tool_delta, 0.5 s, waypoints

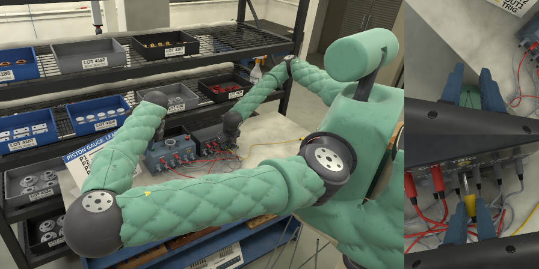R 145 870 1230, -6 93 36, 85 -14 51, 13. L -186 647 880, -23 97 12, 45 0 89, 23. Camera 957, 2 55 84, 100 -3 0

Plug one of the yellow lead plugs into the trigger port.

R500503501500500499487 L500501500500500500500
